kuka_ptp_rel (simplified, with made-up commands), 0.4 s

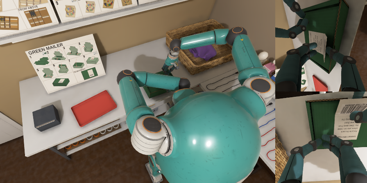R joints 96 51 -95 95 95 -68 -29, 480 -140 96, 0 0 -100, -2 100 0, 0, tips 0 -7 142, 12 10 144, -12 10 144. L joints 86 16 -88 112 36 -100 115, 400 -64 96, 65 2 -76, -76 -1 -65, 21, tips 0 20 145, 12 -19 146, -12 -19 146. Torso joints 479. Base. Camera -119 346 936, 52 -22 -83, -37 -93 2

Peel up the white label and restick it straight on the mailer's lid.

R: GRIP(14.8)
R: SET_thumb({thumb_x 0.0, thumb_y -5.2, thumb_z 1.8})
R: SET_index({index_x 0.0, index_y 2.8, index_z 1.2})
R: SET_middle({middle_x 0.0, middle_y 2.8, middle_z 1.2})
L: PTP_REL {A1 0.00, A2 0.02, A3 -0.21, A4 -0.09, A5 -0.42, A6 0.05, A7 0.04}
L: GRIP(22.0)
